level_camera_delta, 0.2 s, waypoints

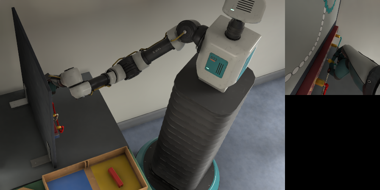R -252 1475 1165, -34 91 -25, -43 8 90, 2, tips 19 34 106, 18 57 108, 6 45 62, -10 43 56, -22 42 51. Base. Camera 1681, 10 77 63, 99 -13 0

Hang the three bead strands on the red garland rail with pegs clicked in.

R497500498500500500498t501505497i501494497m500500500r500500500l501500501 B500500500
